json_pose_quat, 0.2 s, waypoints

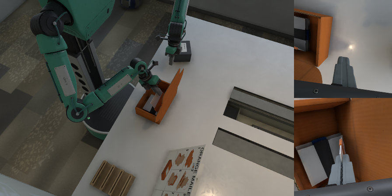R 538 -99 114, 56 1 -83, 83 1 56, 2. L 515 101 146, 7 -27 -96, -1 96 -28, 0. Base. Camera 843 -704 1218, -27 43 -86, 87 49 -3
{"right": {"position": [0.538, -0.099, 0.114], "rotation": [0.205, 0.673, 0.680, 0.207], "gripper": 0.002}, "left": {"position": [0.515, 0.101, 0.146], "rotation": [0.032, -0.011, 0.990, -0.139], "gripper": 0.000}, "base": [0.000, 0.000, 0.000]}

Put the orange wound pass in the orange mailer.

{"right": {"position": [0.540, -0.099, 0.101], "rotation": [0.171, 0.682, 0.690, 0.172], "gripper": 0.041}}
